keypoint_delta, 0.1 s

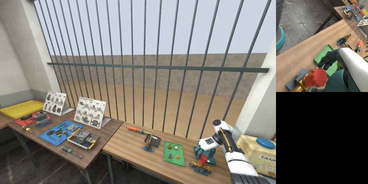R 433 612 421, 0 100 0, -100 0 7, 50, tips 15 14 124, 24 79 125, 6 79 125, -10 40 66, -21 39 60. Base. Camera 735, 0 35 94, 100 0 0

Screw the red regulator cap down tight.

R499500500491500501511501499t500505500i500495500m500495500l500500500 B500500500
